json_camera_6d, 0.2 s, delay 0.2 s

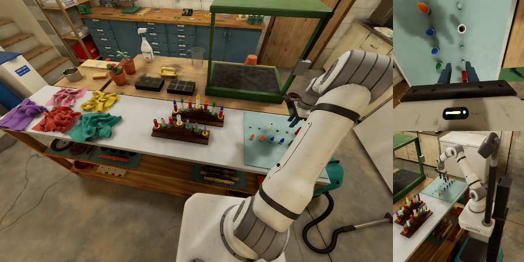R 517 -46 796, -1 62 78, 19 -77 61, 34. Base. Camera 707, 0 -62 -79
{"arm": {"position": [0.517, -0.046, 0.796], "rotation": [-0.982, -0.151, 0.110, 0.187, -0.768, 0.612], "gripper": 0.034}, "base": [0.000, 0.000, 0.000]}

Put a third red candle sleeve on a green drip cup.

{"arm": {"position": [0.594, -0.034, 0.812], "rotation": [-0.982, -0.148, 0.115, 0.187, -0.770, 0.609], "gripper": 0.034}, "base": [0.000, 0.000, 0.000]}
